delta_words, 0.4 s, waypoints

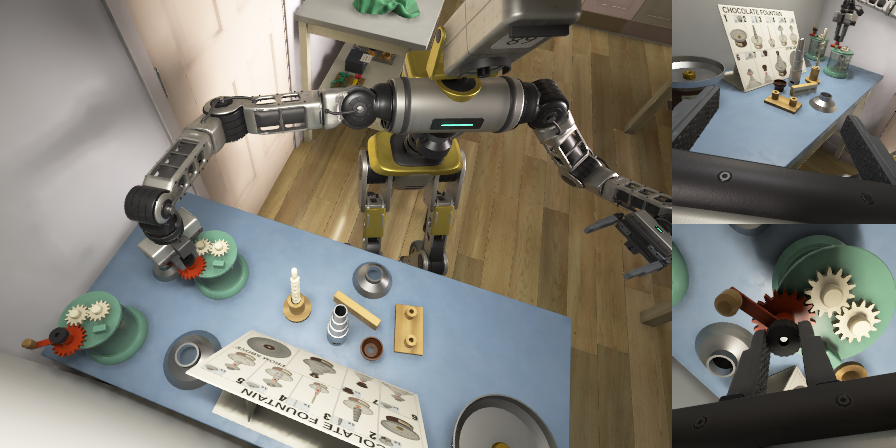R -300 749 358, 0 100 0, 59 0 81, 27. L 620 691 367, -94 7 -33, -32 8 94, 110. Base. Camera 926, 3 85 52, 100 -4 0

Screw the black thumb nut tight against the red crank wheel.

R right 0 tipaway 0 open 15 L right 0 B500500500
